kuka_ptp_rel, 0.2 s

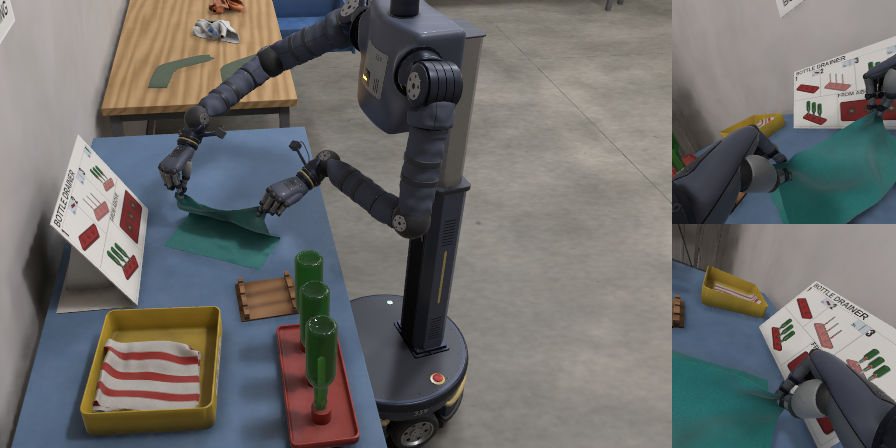R joints 49 39 -68 76 82 -29 -13, 621 -140 109, 6 26 -96, 79 58 21, 0, tips 9 41 125, 17 48 125, 7 45 63, -10 43 56, -22 41 51. L joints 8 12 -67 106 126 86 -75, 430 11 109, 57 -11 -82, -73 -53 -44, 0, tips 12 -43 125, 16 -54 126, 6 -45 63, -10 -43 56, -22 -41 51. Torso joints 820. Base. Camera 781 1496 1163, -29 -76 -58, -94 34 2

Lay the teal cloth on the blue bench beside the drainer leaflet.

R: PTP_REL {A1 1.10, A2 -5.97, A3 -0.16, A4 -7.51, A5 1.43, A6 -0.97, A7 -3.23}
L: PTP_REL {A1 0.58, A2 2.54, A3 2.71, A4 -0.71, A5 4.13, A6 -2.93, A7 0.80}
